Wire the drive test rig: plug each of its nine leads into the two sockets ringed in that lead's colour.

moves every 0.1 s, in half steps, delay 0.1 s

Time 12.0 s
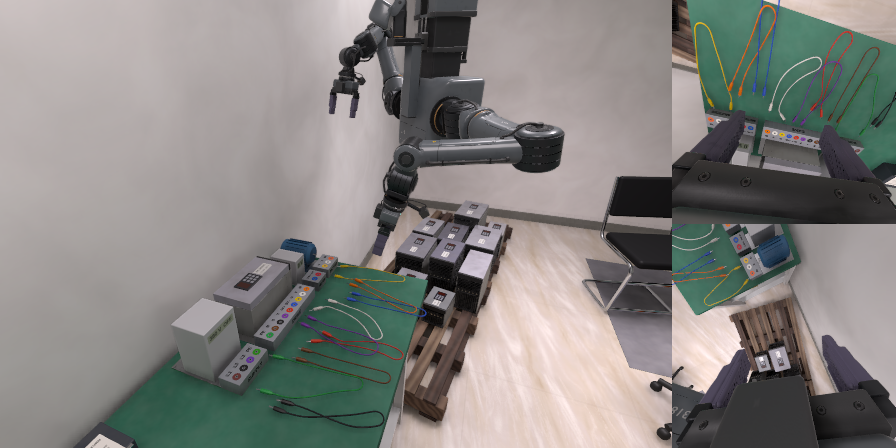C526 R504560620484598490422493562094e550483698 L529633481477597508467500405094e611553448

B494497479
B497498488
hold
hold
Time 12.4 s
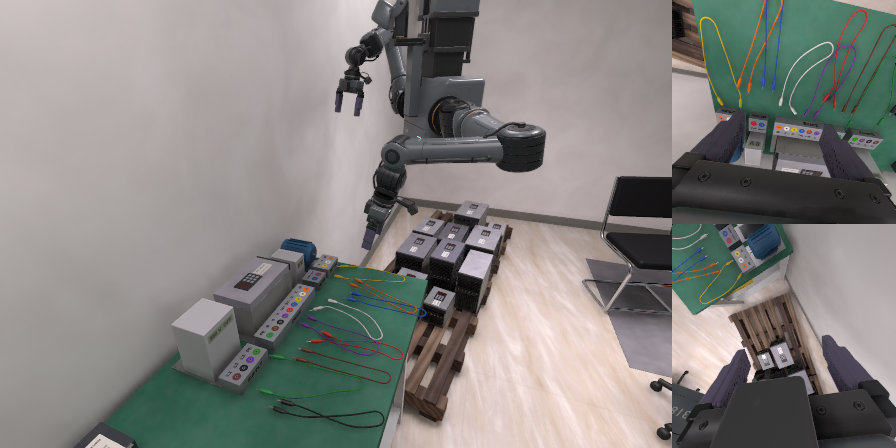C526 R509560628483598492426493567094e560483702 L524633488477597509461500408094e603553449

hold
hold
hold
hold
R500508500e500508500 L500508500e500508500
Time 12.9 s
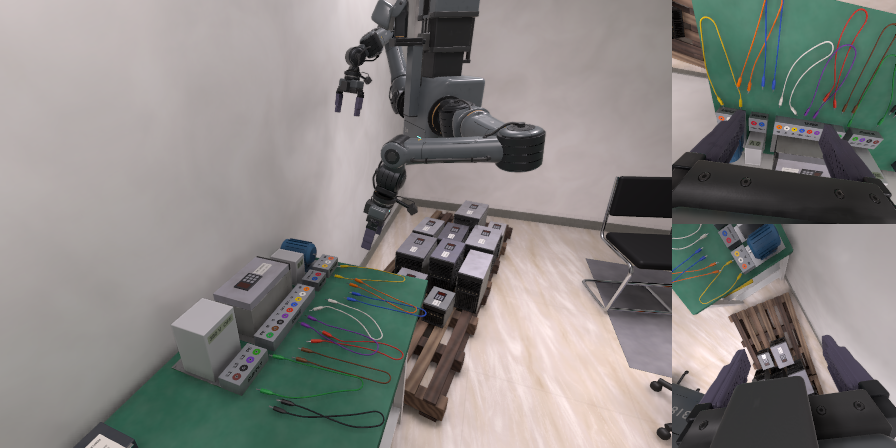C526 R509560628484598492426493567094e560483702 L524633488477597510461500408094e604553450

R500520500e500520500 L500520500e500520500
R500534500e500534500 L500534500e500534500
R500546500e498542501 L500546500e500542500
R500552500e496544501 L500552500e500544500
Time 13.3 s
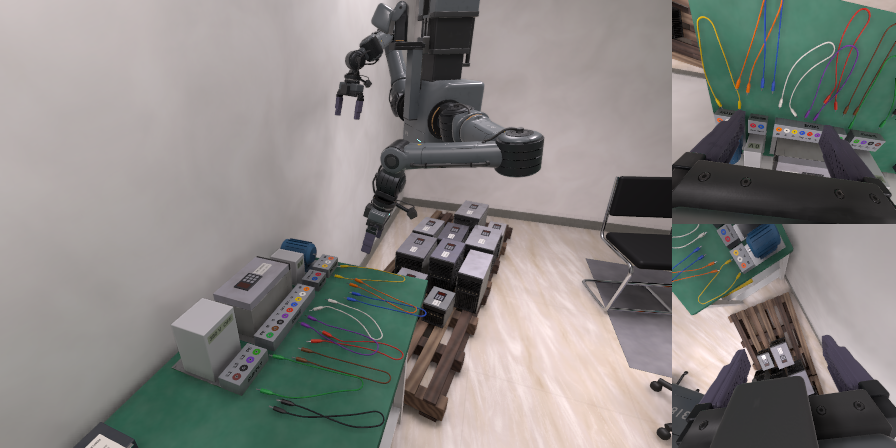C526 R509566628484598492426493567094e559489702 L523639488477597510461500408094e603559449

R500548500e496542501 L500550500e500542500
R500542500e500540500 L500542500e500540500
R500538500e502540499 L500536500e500540500
R500540500e500540500 L500540500e500540500
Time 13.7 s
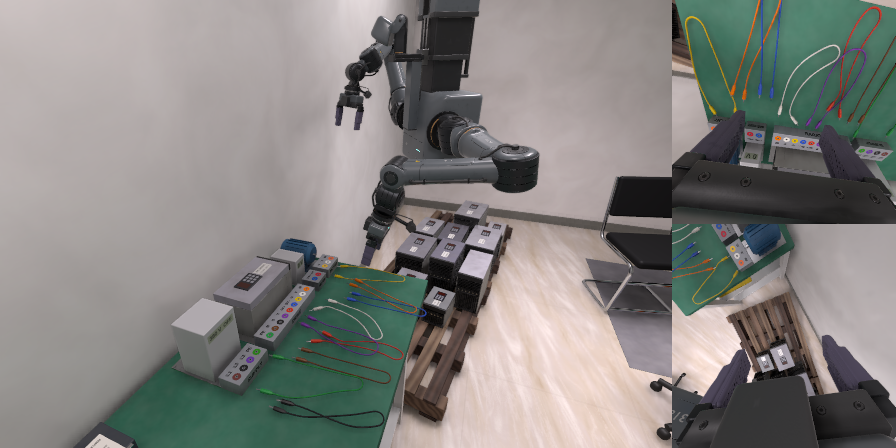C526 R509576628484598492426493567094e559498702 L523649488477597510461500408094e603568449

R500538500e500540500 L500538500e500540500
R500538500e500540500 L500538500e500540500
R500534500e504540501 L500534500e502538499
R500522500e506534500 L500522500e502534499
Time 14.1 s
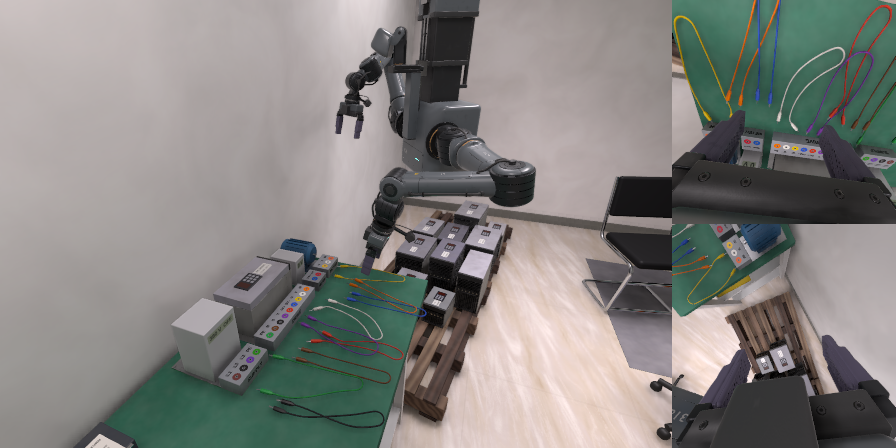C526 R509585628484598492426493567094e559507702 L523658488477597509461500408094e603577449

hold
hold
hold
hold
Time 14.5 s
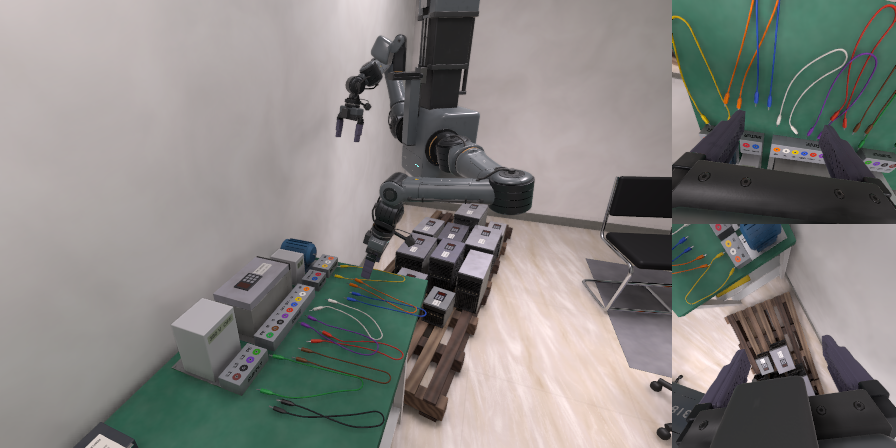C526 R509586628483598492426493567094e560509702 L524659488477597510461500408094e604579450

hold
L475502503502488499460
L447504506502474499460
L419508510504462501460
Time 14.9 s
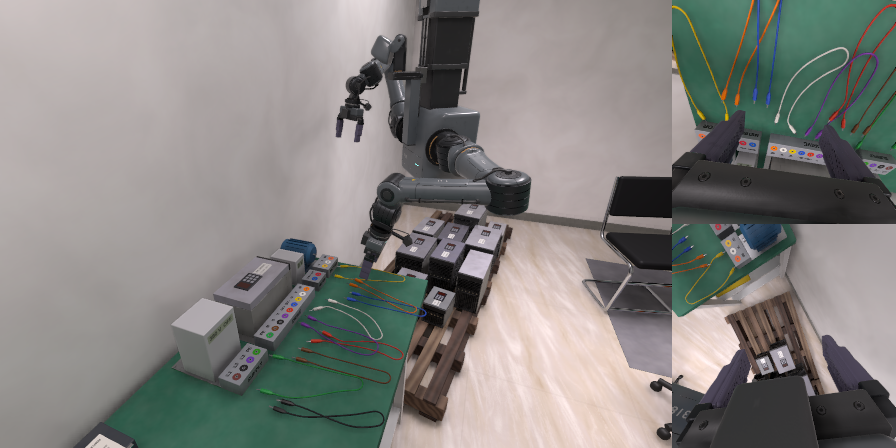C526 R509586628484598492426493567094e560509702 L518660489477597508470501405089e597581449

L402514512504452501460
L391524512504448499460
L388536513504446499465
L397556510502450499500e391532533
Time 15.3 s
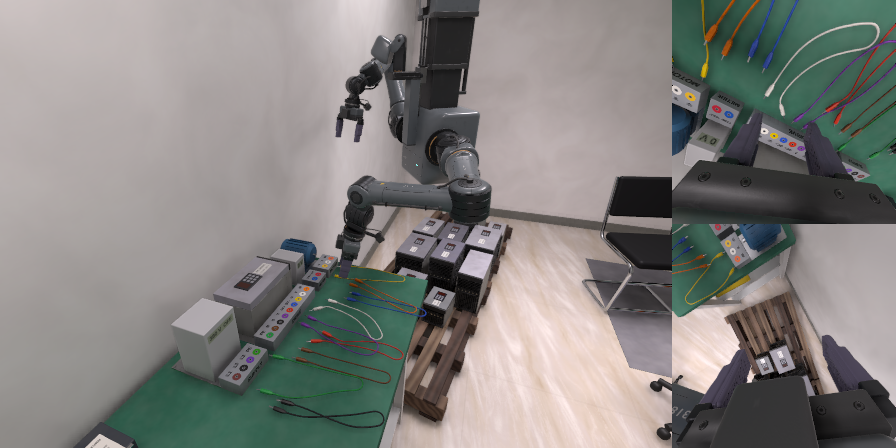C526 R509586628483598492426493567094e560509702 L495665491476597502508505400046e573587452

L411574507499456498500e405532537
L439582503497468497500
L464582500494480496500
L484568497494490496500
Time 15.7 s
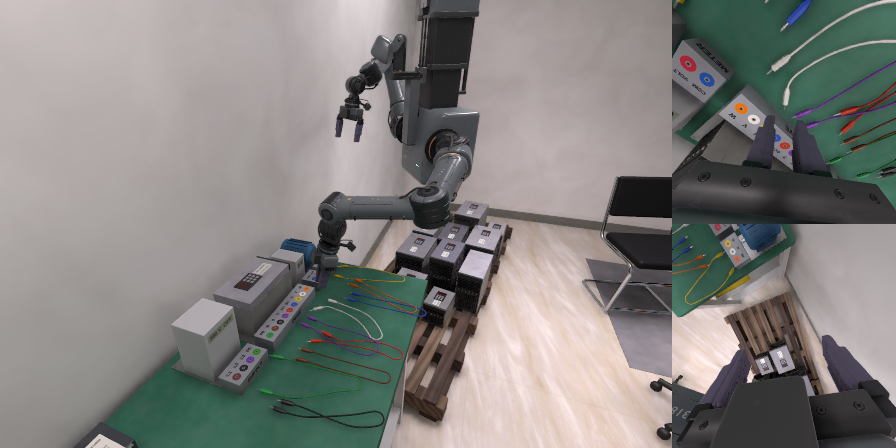C526 R509586628483598492426493567094e560509702 L481682492479598495533502406025e556595460

L495548498497496497500
L501524496
L501508497
hold
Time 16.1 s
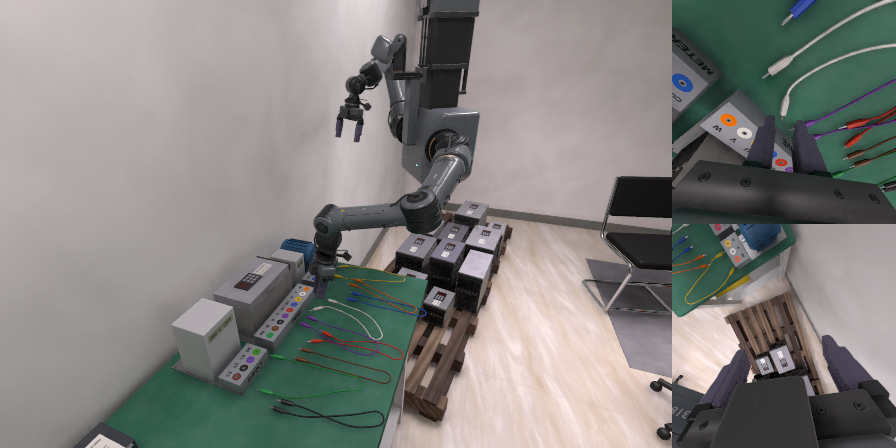C526 R509586628484598492426493567094e560509702 L480688492480598493535500406025e554598462

L500500500
L500502500
L500514500500502500500
L500528500
L503540501499502498500
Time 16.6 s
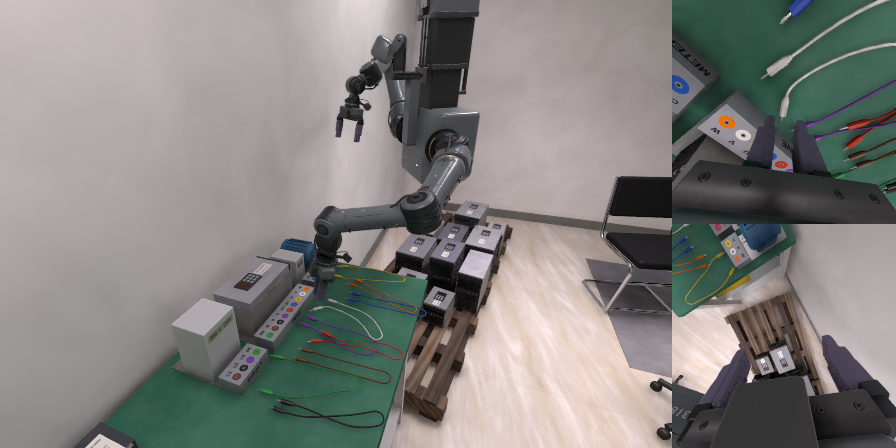C526 R509586628484598492426493567094e560509702 L480692492480598493534500406025e554599462

L503548501
L500548500500502500500
L500542500
L500530500e496508506
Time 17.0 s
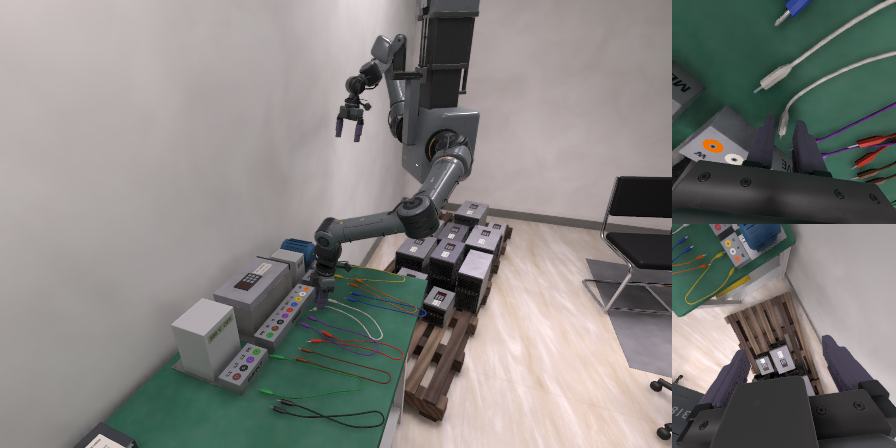C526 R509586628484598492426493567094e560509702 L480702492481598493532500405025e553603465

L500520500e497502503
L500510500
hold
hold
L500504500498500501475
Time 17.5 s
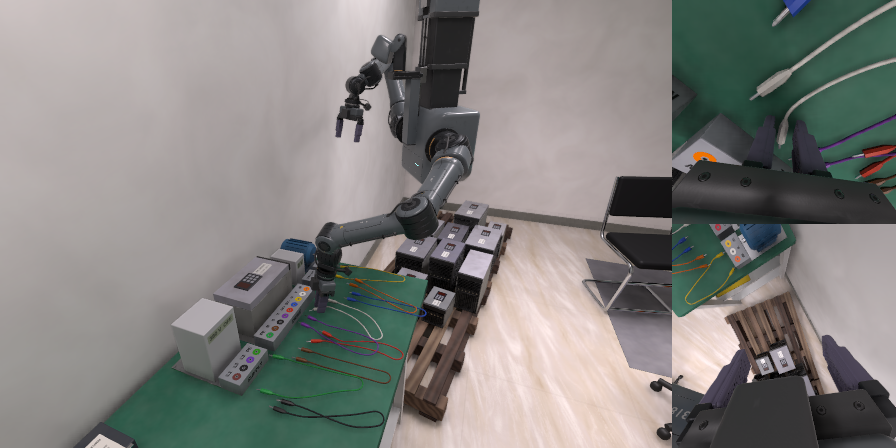C526 R509586628484598492426493567094e559509702 L480704492481598493532500405025e552603465

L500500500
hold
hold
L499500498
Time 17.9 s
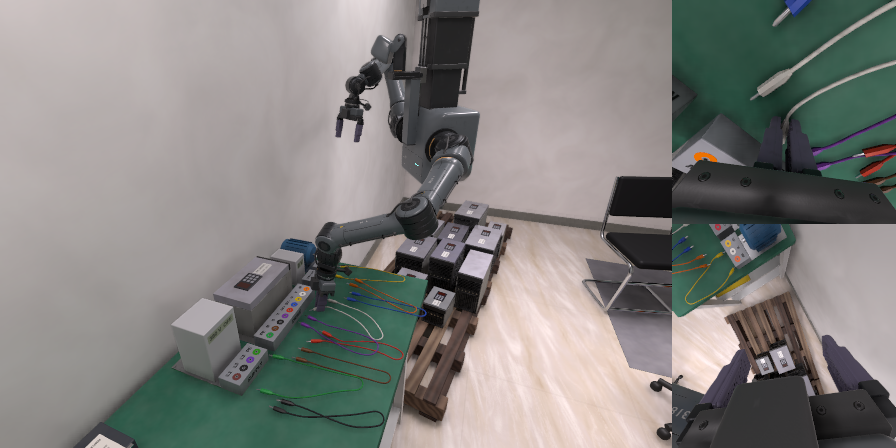C526 R509586628484598492426493567094e560509702 L480704492481598493532499405010e552603465

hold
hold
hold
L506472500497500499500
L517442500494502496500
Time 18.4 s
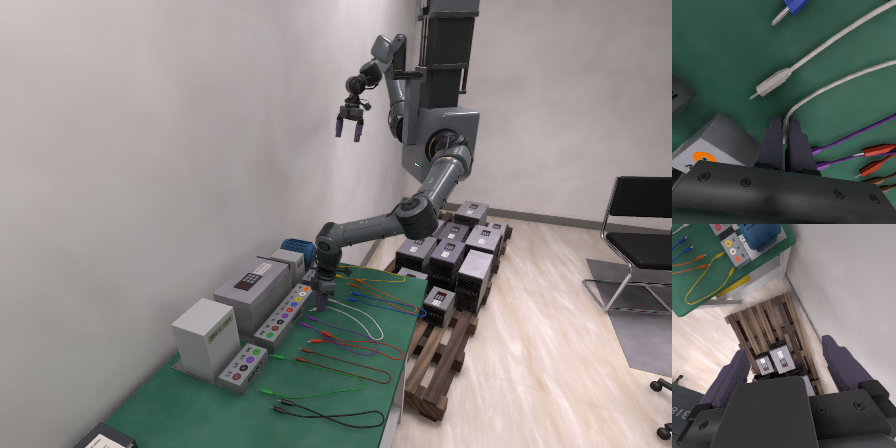C526 R509586628484598492426493567094e560509702 L480703492481598493532499405010e552603465

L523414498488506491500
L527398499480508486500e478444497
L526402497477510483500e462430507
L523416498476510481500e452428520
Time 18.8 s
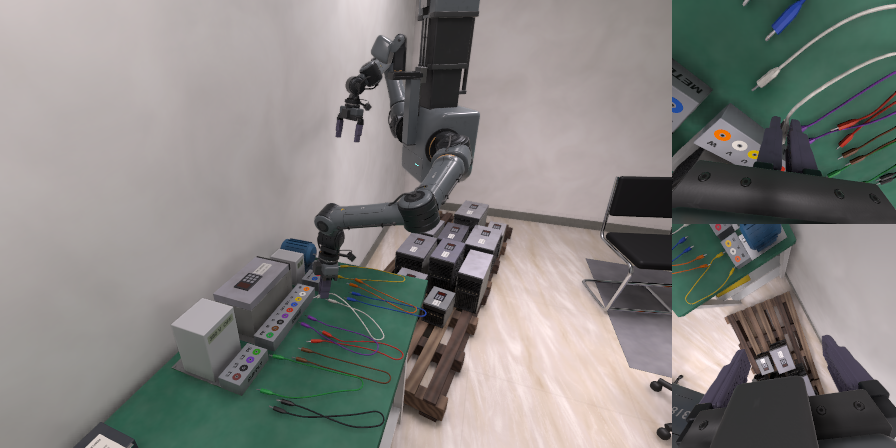C526 R509587628484598492426493567094e560509702 L485686492485598485528489405011e551595463

L521424499478510480500e446408528
L523418500475522479500e448376538
L526408497472538476500e453360551
L525412497473554473500e468366554
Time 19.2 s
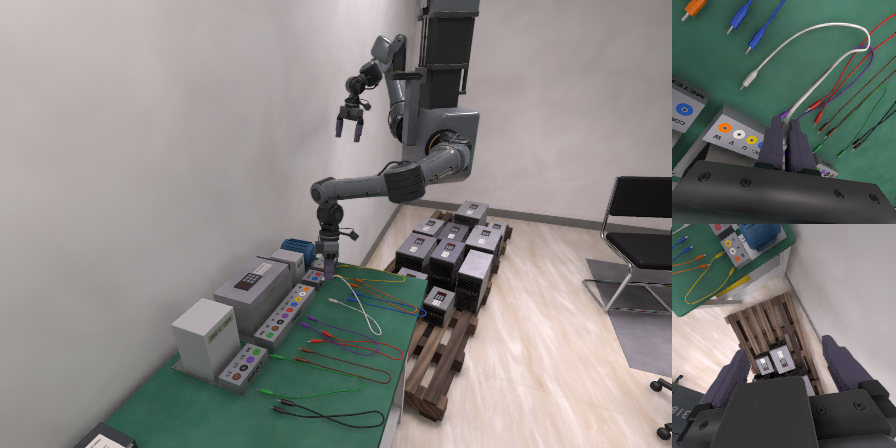C526 R509587628484598492426493567094e560509702 L490666492496594467510467406010e539567471

L517434500481568477500e490384544
L510460503489578481500e512420521
L505478507495582485500e528458494
L499490509494582489500e535492473
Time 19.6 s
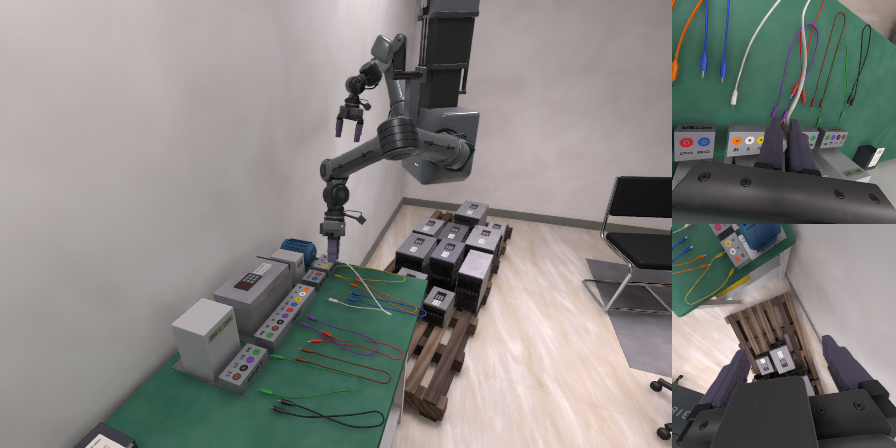C526 R509587628484598492426493567094e560509702 L493654492490590458456458420010e541549476

L493498511493582492500
L491504512490582495500
L488508513489582500500e545534454
L486510514486582503500e559562438
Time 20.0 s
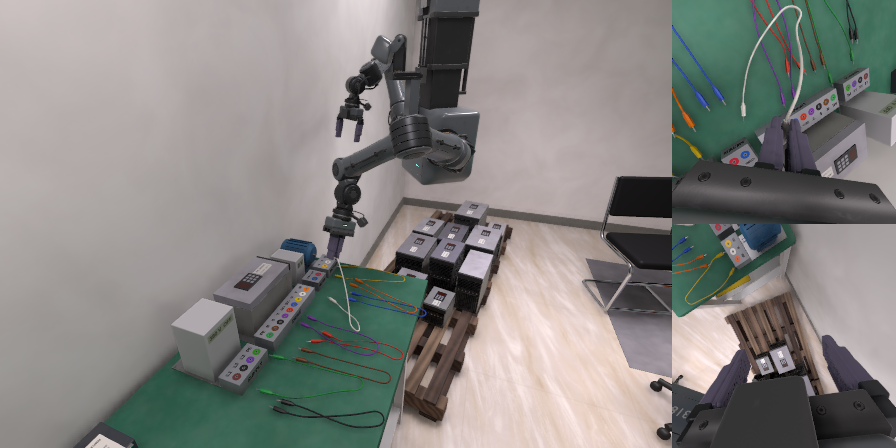C526 R509586628484598492426493567094e560509702 L492653495470589465417458464010e549553467

L483512512482582504500e565582438
L483512511479578507500e571584444
L482512509476574511500e579566454
L480512509477570513500
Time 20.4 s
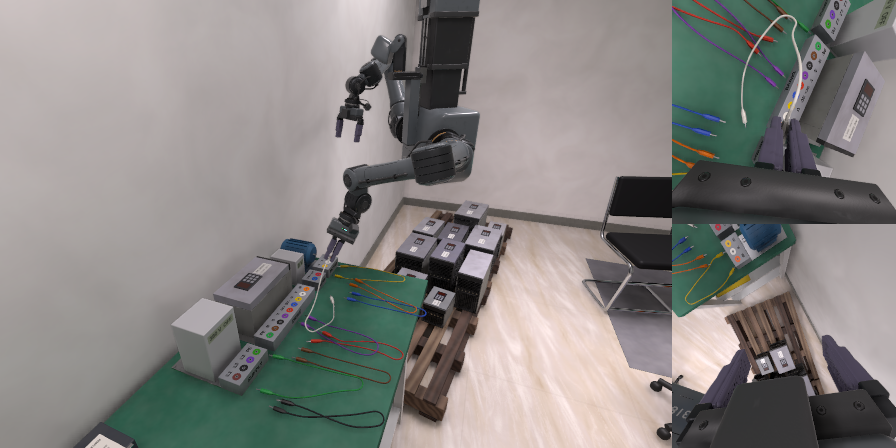C526 R509586628484598492426493567094e560509702 L488656497449583478414454523010e564569456

L476514511478566514500
L476516511477562519500
L474518510476560521500
L471516508475558524500
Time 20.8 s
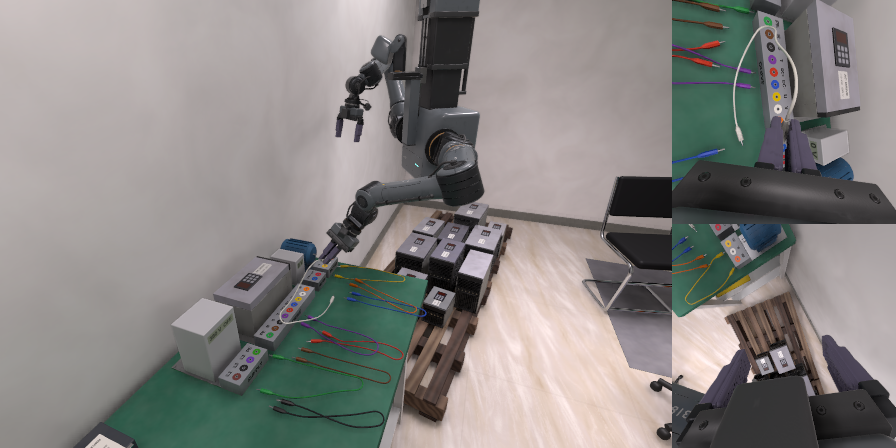C526 R509586628484598492426493567094e560509702 L484659499433574492442454567010e578577451

L467518508476558528500
Re498500501 L462524507474560535500e521540499
L457528505471562542500e505548502
L453536504466558548500e477552508
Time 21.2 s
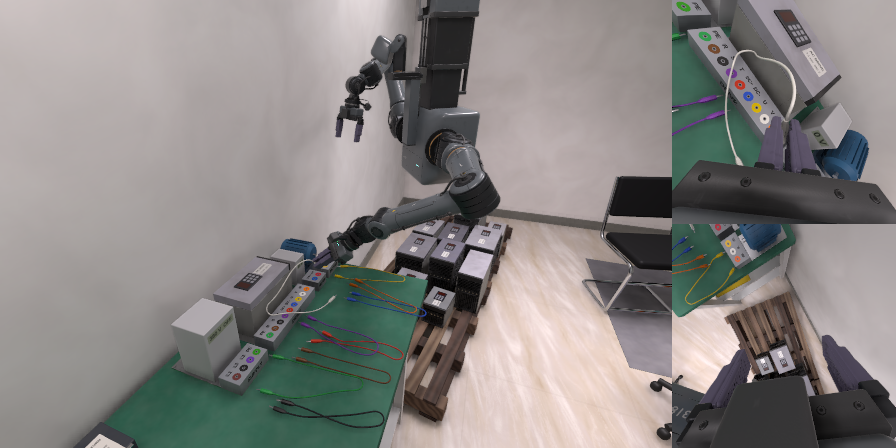C526 R509586628484598492426493567094e559509702 L476664501419557512487463592010e583585450

L453544504466554553500e455562516
L457556505468546552500
L466566506473534548500
L479560507483522534500
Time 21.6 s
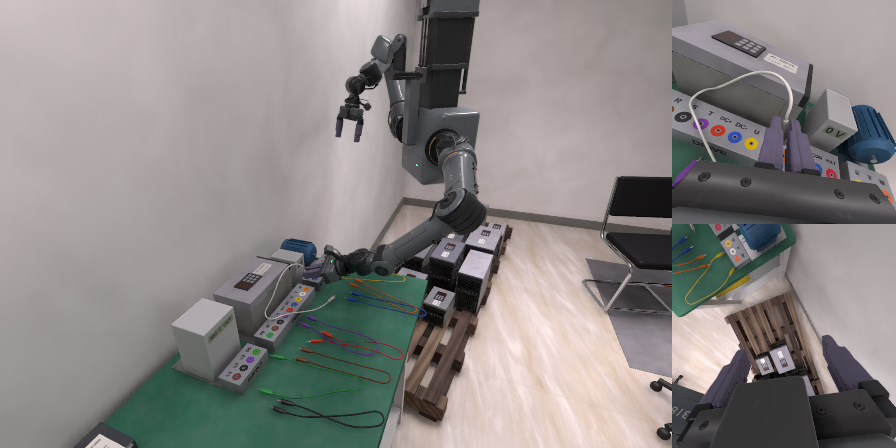C526 R509586628484598492426493567094e559509702 L466675501410531532531490595010e571600455

L492548507491510516500
L497526503
hold
L498500501
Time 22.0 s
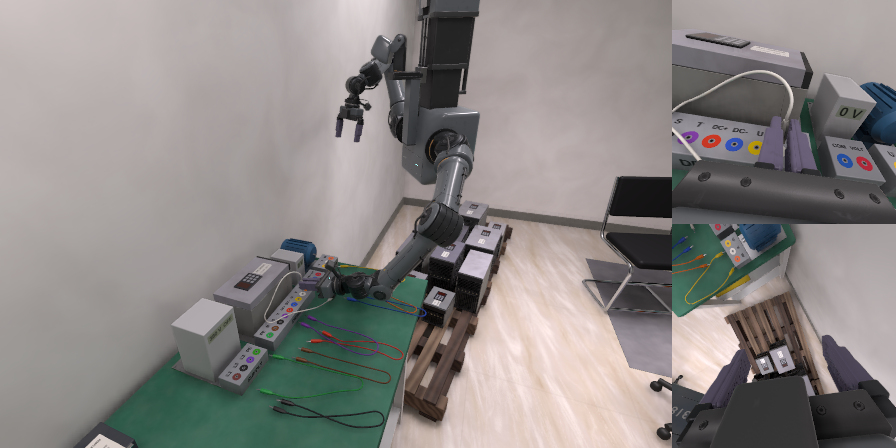C526 R509586628484598492426493567094e559509702 L464683502410522537538500592010e567606459

hold
hold
L500500500
L499500498
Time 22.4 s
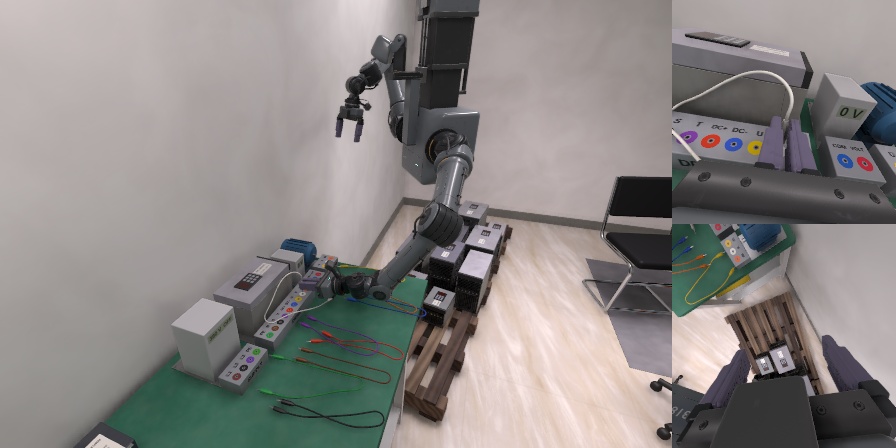C526 R509586628484598492426493567094e559509702 L464683502410523537538500593010e566606459

hold
L499500498
hold
hold
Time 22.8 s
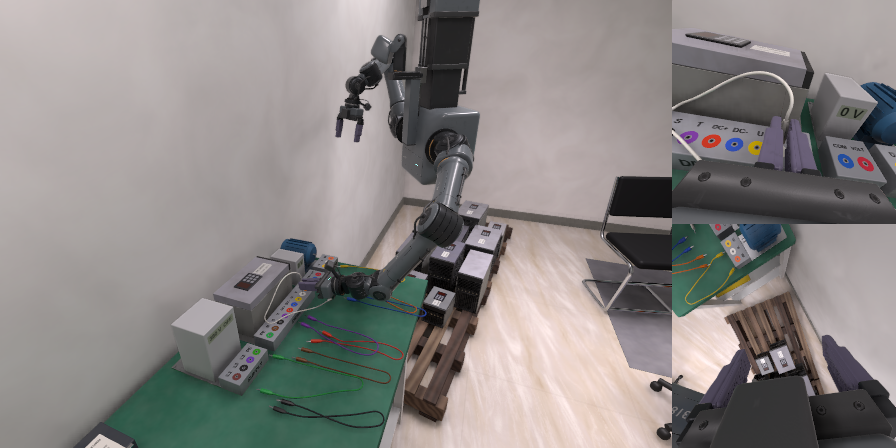C526 R509586628484598492426493567094e559509702 L464683501410523537538500593010e566606459

L500506500
L501510502
L501512502
L500514500
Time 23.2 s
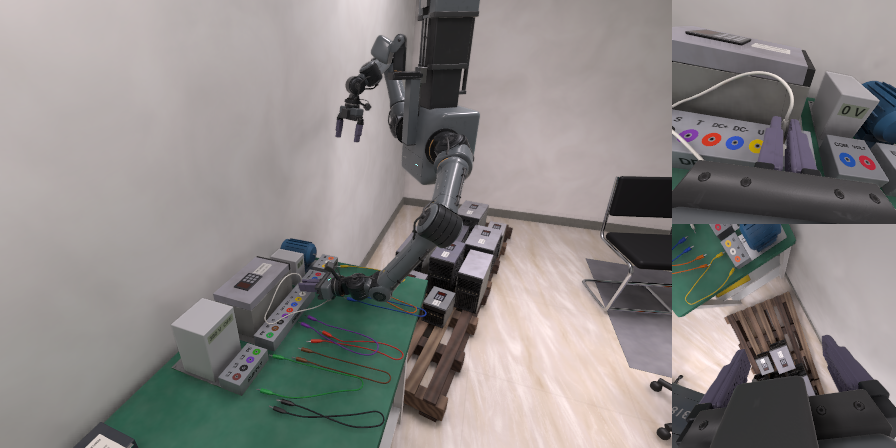C526 R509586628484598492426493567094e559509702 L464684501410522537538500593010e566607459

L504516501
L509516501
hold
hold
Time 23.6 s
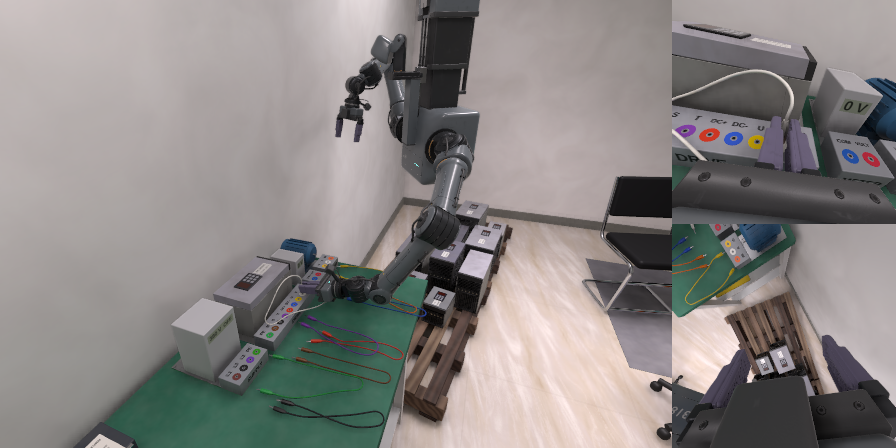C526 R509586628483598492426493567094e559509702 L464687502410521537538500593010e565609460

hold
L504516501
L503526501
L504528501498500494500
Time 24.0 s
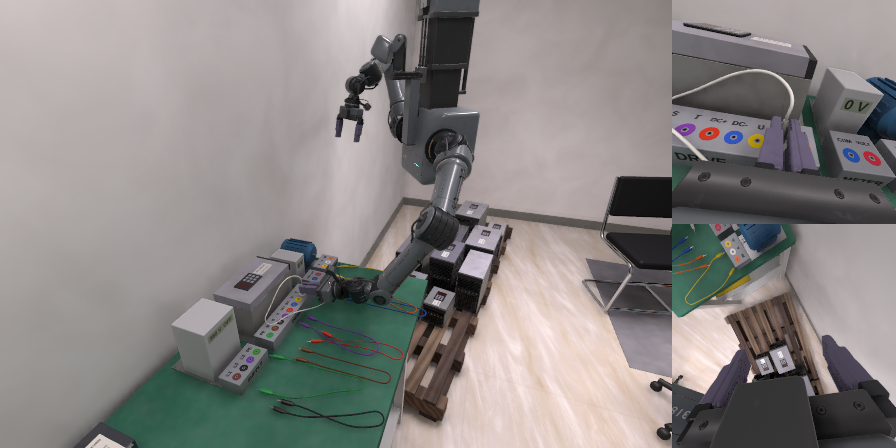C526 R509586628484598492426493567094e559509702 L464688502410521537538500593010e565611461

L507526502
L507528502
L507526502498498494500
L504520501498500494500
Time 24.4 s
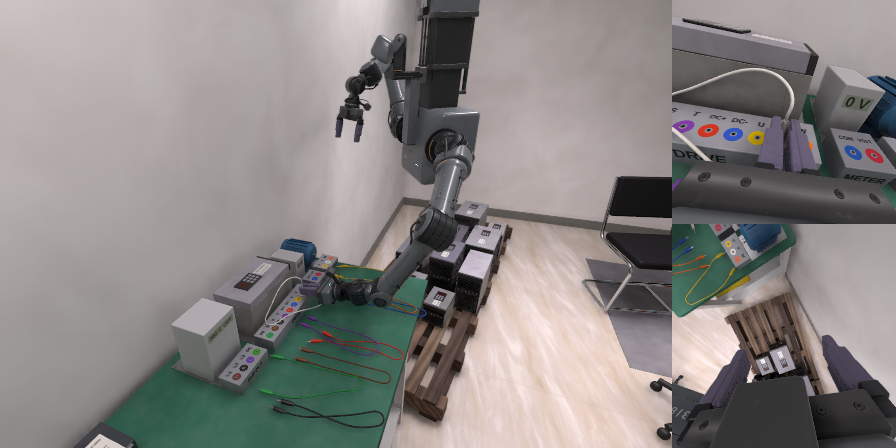C526 R509586628483598492426493567094e559509702 L464688501409520537538500593010e565612462

L503514501498500494500
L502512499
hold
hold
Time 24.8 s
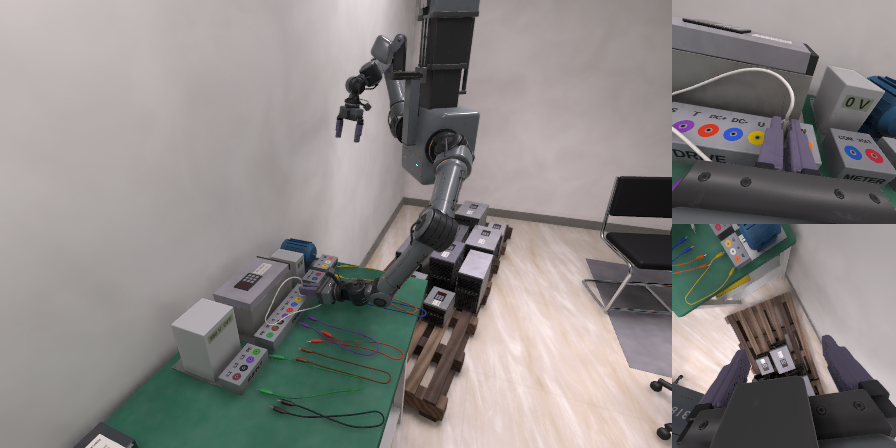C526 R509587628484598492426493567094e559509703 L464688501409520537538500592010e565611462

L502506499499500498500
L500502500500500500510
L499502498500500500509
hold
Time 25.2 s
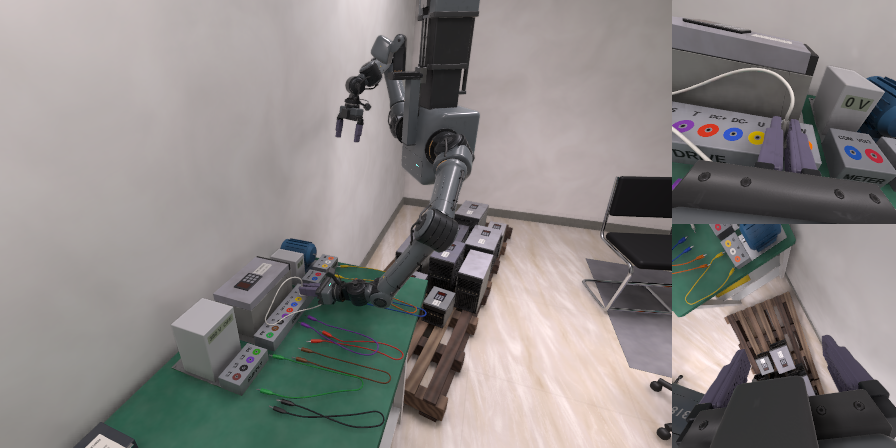C526 R509586628484598492426493567094e559509703 L464688501409520537538500592010e565612462

hold
hold
hold
L503496501
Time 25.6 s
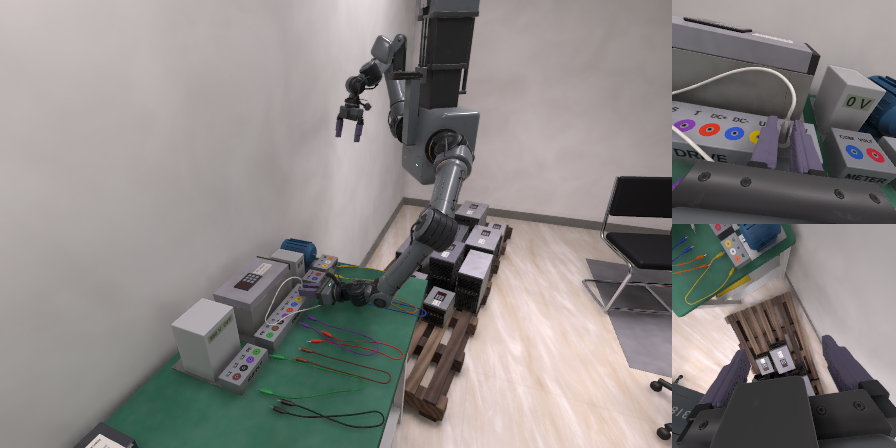C526 R509586628484598492426493567094e559509702 L464689501409520537538500592019e565612462

L515476495501500497500
L528454488504498494500e530452470
L541430479512496487500
L547416477523494477506
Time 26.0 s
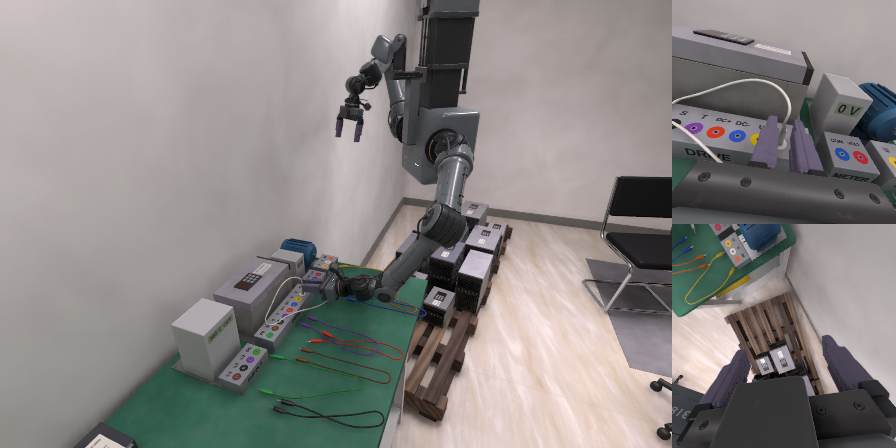C526 R509586628484598492426493567094e559509703 L470679499410523537536494593019e572602456

L544424482537488461500
L536442489547484447500
L527464499548478440500
L522480503545474437500
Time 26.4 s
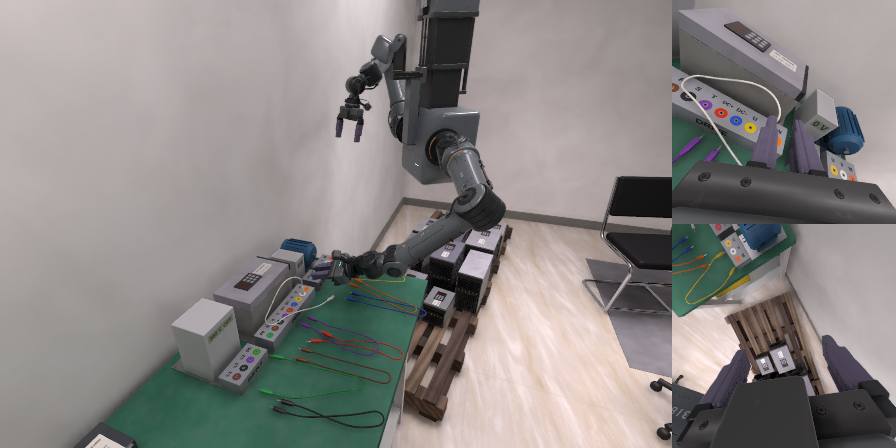C526 R509586628484598492426493567094e559509703 L478666496417543536515455588025e590588450

L519492506541470436500
L519498506538466435500
L520504508534462436500
L520506508530460436500
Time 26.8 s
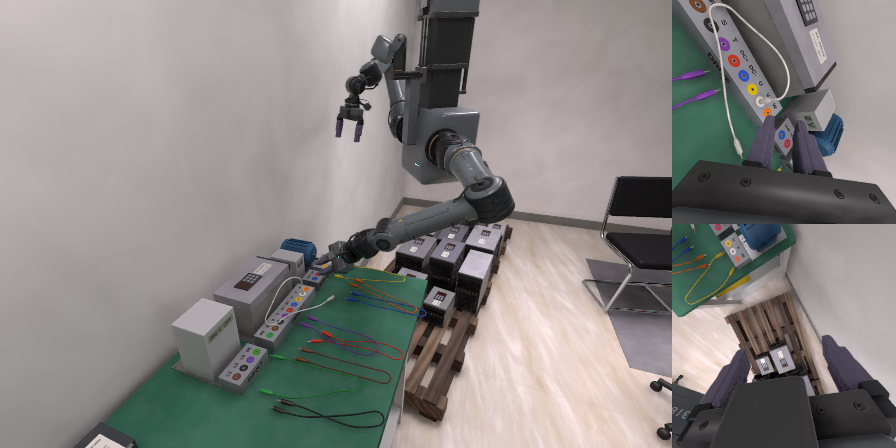C526 R509586628484598492426493567094e559509703 L482665498435568534467435569025e590584449

L520510510526456435500e444484503
L520516510519454436500e426478508
L520522510512454434500e414482516
R500500500 L520530510507454431500
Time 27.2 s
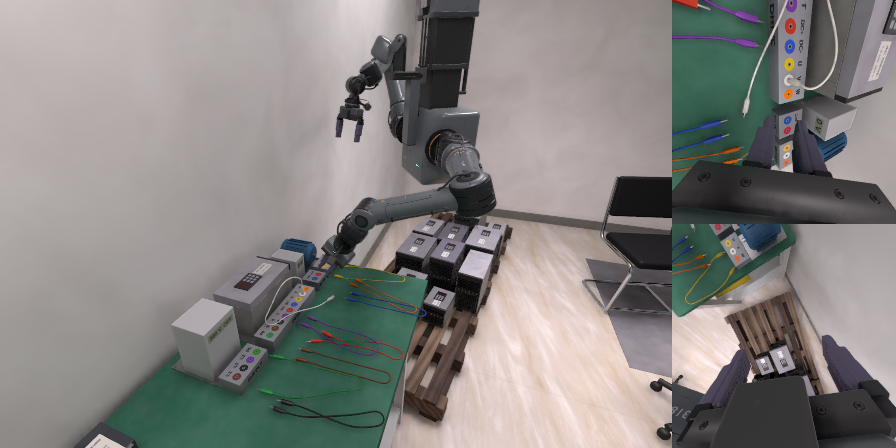C526 R509586628484598492426493567094e559509702 L486667499459586529425450543025e581581450

L516540509500462436500
L513546508495470444500
L510548505493482456500
L505542502493492469500
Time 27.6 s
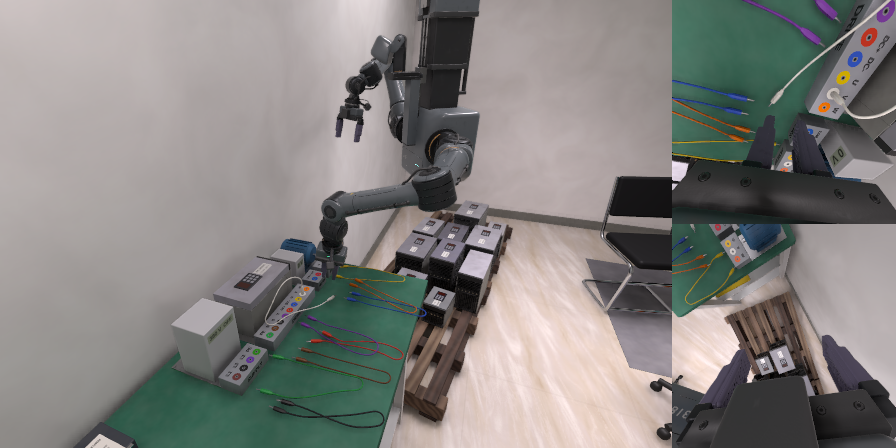C526 R509586628483598492426493567094e559509702 L490676501493597522403488520025e560580457

L503524501496498482500
hold
hold
hold
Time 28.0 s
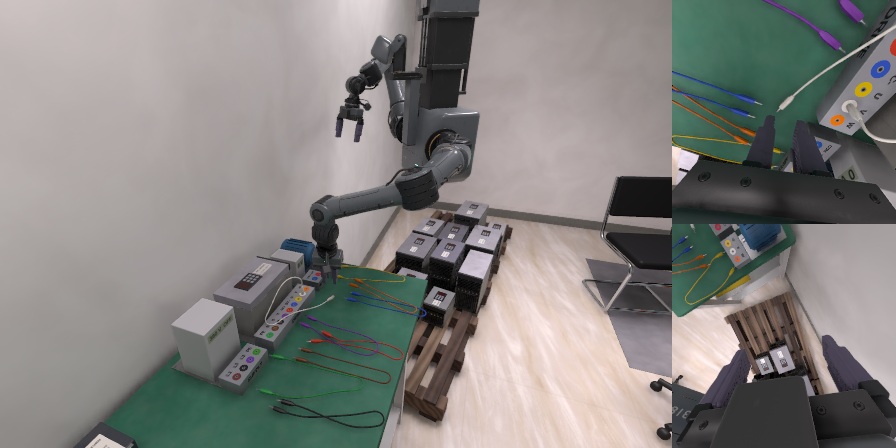C526 R509586628484598492426493567094e559509702 L490680501503598519402500518025e550581462

hold
L499506503500512500500
L498512505500524500500
L496520508499536498500
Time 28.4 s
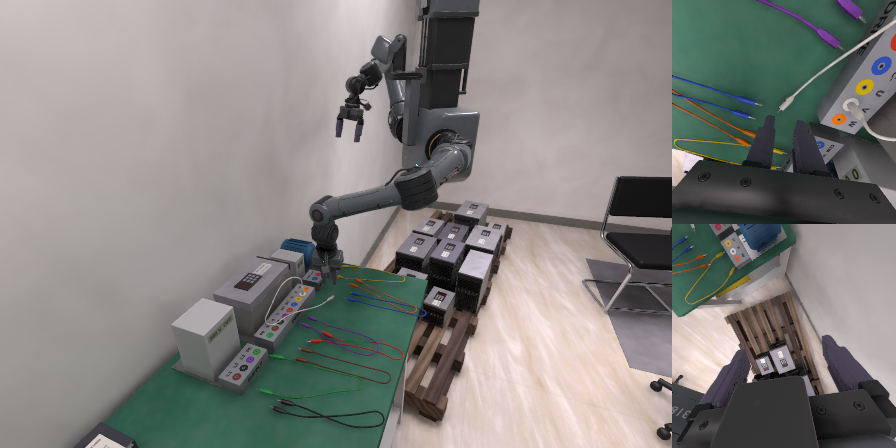C526 R509586628484598492426493567094e559509702 L490681502505598519404500527025e548582463

L496526508499544498500e463498526
L495534510500552500500
L495542510502552499500
L499554509502536499500
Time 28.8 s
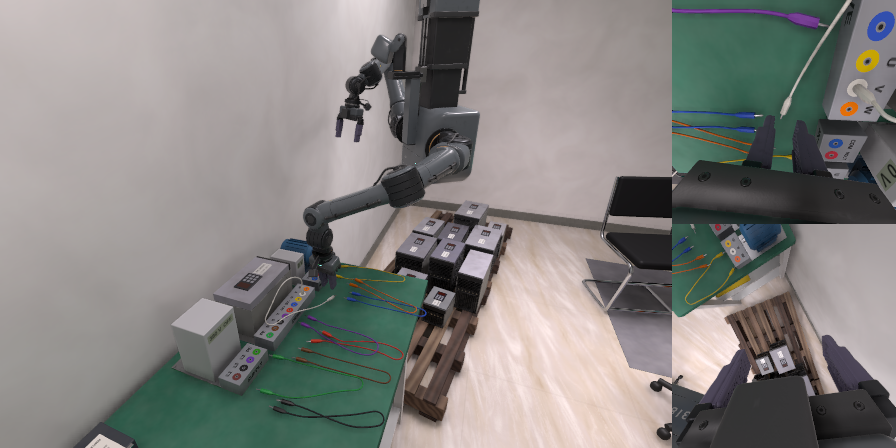C526 R509586628484598492426493567094e559509702 L489689504513598516420501560025e540583470

L498558505500520500500
L501554502500508500500
L500546500
L499534498
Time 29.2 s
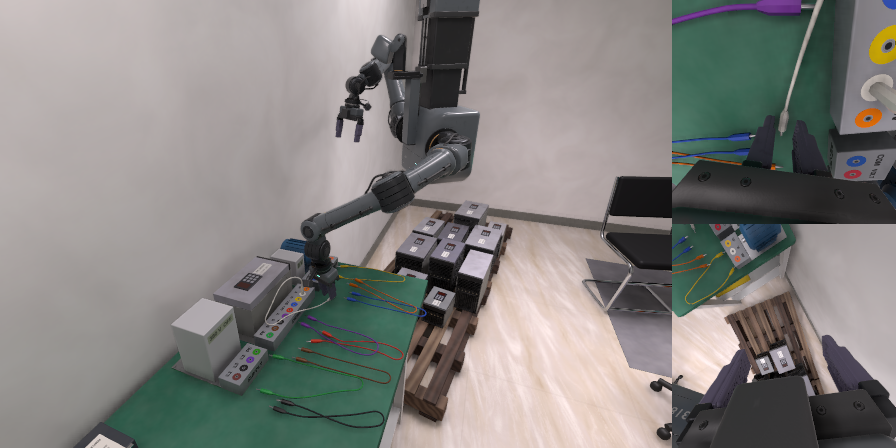C526 R509586628484598492426493567094e559509702 L489699504515598515426501567025e536588473

L500522500500500500475
hold
L500502500
hold
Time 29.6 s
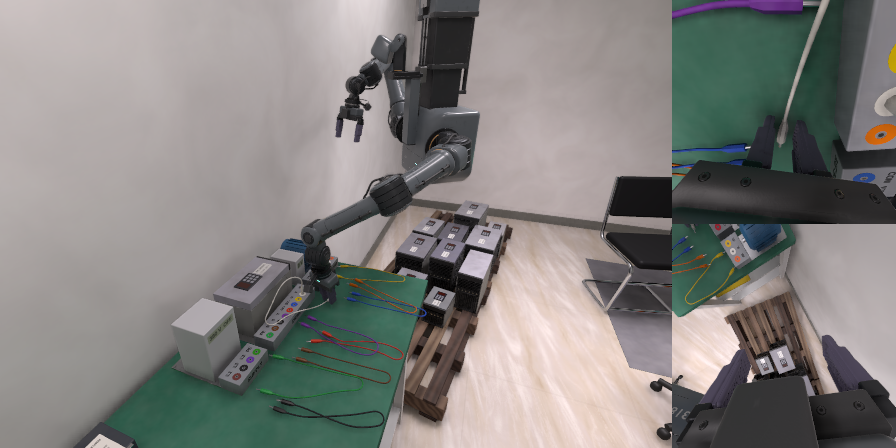C526 R509586628484598492426493567094e559509703 L489703504515598515426501567025e535591475

L500500500
hold
hold
hold
L497476491501502502500
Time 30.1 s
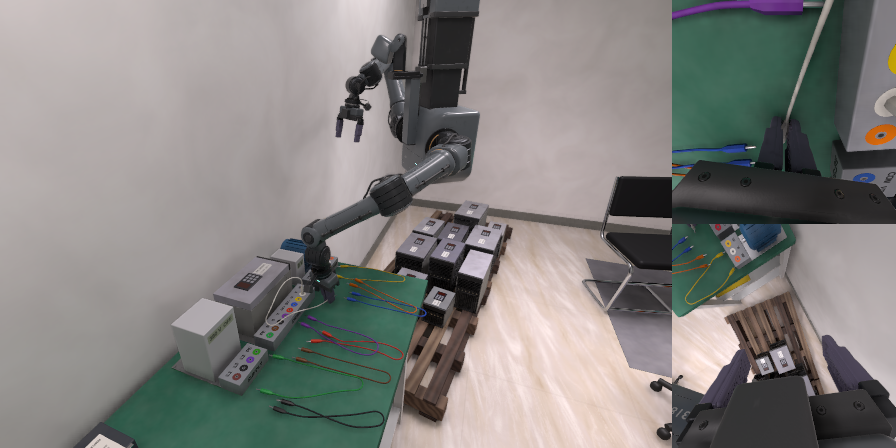C526 R509586628484598492426493567094e559509703 L489703504515598515426500567010e535591475

L491448480500504506500
L483420470501512515500
L481402464503520525500e553434451
L478390461502528535500
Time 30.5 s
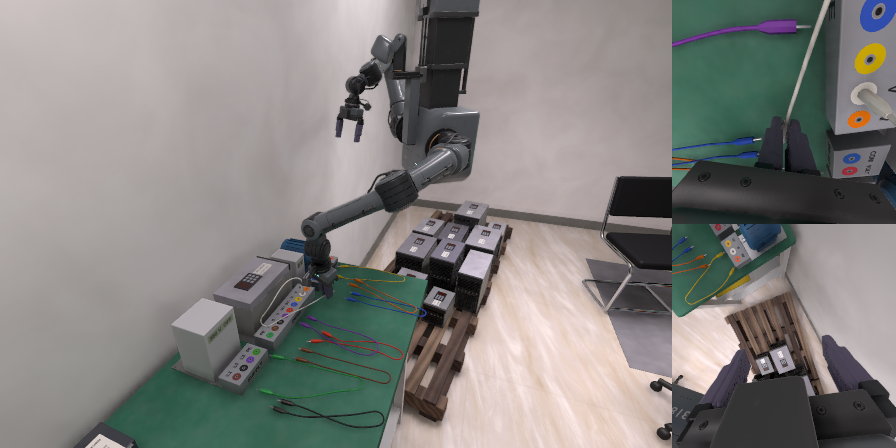C526 R509586628484598492426493567094e559509703 L486690500507599515431494572010e543580467

L476384462500538547500
L472380476495546551500
L469380496489550551500
L465392532483548540500
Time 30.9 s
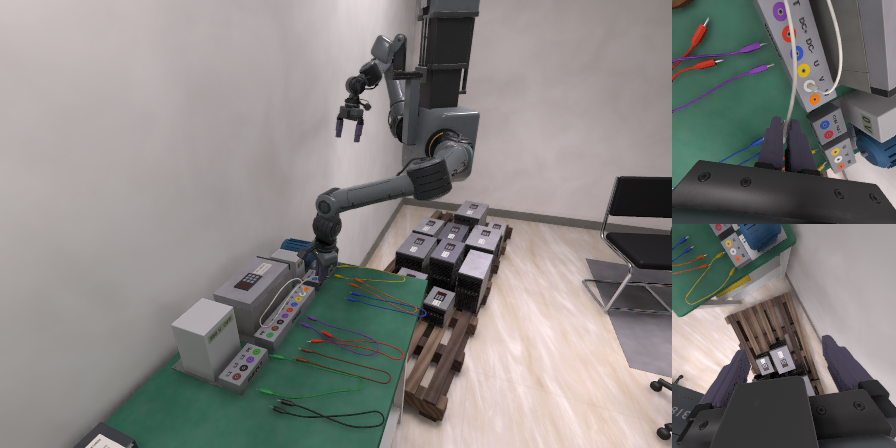C526 R509587628484598492426493567094e559509703 L482668493481597516456478587010e558572457

L462406567480546526500
L461428593479540512500e442452534
L468448605480534503500e420448550
L478470614484532508500e427464550
